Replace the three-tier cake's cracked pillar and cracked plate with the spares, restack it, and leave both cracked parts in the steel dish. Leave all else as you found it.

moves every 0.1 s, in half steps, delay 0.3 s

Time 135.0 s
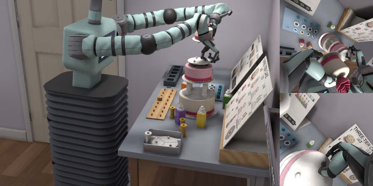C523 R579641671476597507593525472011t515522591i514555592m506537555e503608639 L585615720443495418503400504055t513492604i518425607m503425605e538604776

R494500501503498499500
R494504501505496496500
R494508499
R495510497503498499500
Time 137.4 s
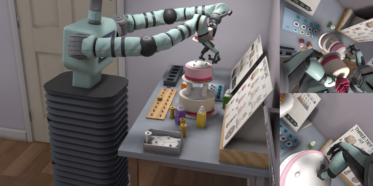C523 R579640672477597509594524475021t514516590i513563591m506537561e503610637 L585615719443495418503400504055t512492604i518425607m503425605e538604776

hold
hold
Rt500500501i500501502m500500501
Rt500496507i500506508m499501510
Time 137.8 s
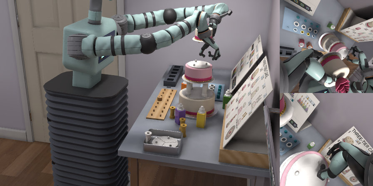C523 R579637672477597509594524475021t514516590i514563591m506537562e503607638 L585615719443495418503400504055t512492604i518425607m503425605e538604776

Rt500487513i501516513m498510528 Lt502473495
Rt502478512i503521511m498535540
Rt500478506i503517505m499546533
Rt500486502i504508501m500540517
Rt498494500i502505499m500523503
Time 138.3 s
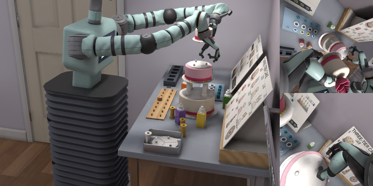C523 R579637672477597509594524475035t514509600i513574602m504539580e503607638 L585615719443495418503400504055t512492604i518425607m503425605e538604776

Rt499497499m500513499
hold
R493492493t499508501i500492501m500493500
R490486486499498497500t499514501i500486501m500488500
